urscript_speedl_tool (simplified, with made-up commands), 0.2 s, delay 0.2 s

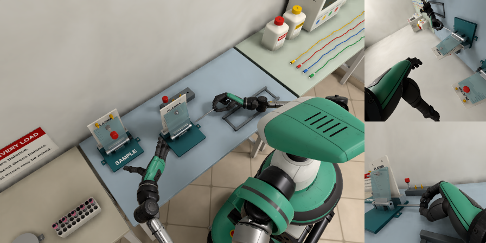R 139 1149 794, -83 46 -31, -52 -42 74, 12, tips 15 33 124, 24 57 125, 6 63 125, -10 43 56, -22 42 51. L -161 874 409, -60 25 76, -78 -1 -62, 96, tips 15 27 114, 21 -121 115, 4 -122 115, -13 -122 112, -28 -117 92. Base. Camera 1201, -2 85 53, 100 3 0

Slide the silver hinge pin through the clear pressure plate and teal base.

right: speedl(in_tool([-0.003, 0.001, -0.003, 0.01, -0.04, 0.00]), a=5)
right: rq_move(254)
right: set_thumb([0.000, 0.000, 0.000])
right: set_index([0.000, 0.000, 0.000])
right: set_middle([0.000, 0.000, 0.000])
right: set_ring([0.000, 0.000, 0.000])
right: set_little([0.000, 0.000, 0.000])
left: speedl(in_tool([0.000, 0.000, 0.000, 0.00, 0.00, 0.00]), a=5)
left: rq_move(0)
left: set_thumb([0.000, 0.000, 0.000])
left: set_index([0.000, 0.000, 0.000])
left: set_middle([0.000, 0.000, 0.000])
left: set_ring([0.000, 0.000, 0.000])
left: set_little([0.000, 0.000, 0.000])
set_base([0.000, 0.000, 0.00])
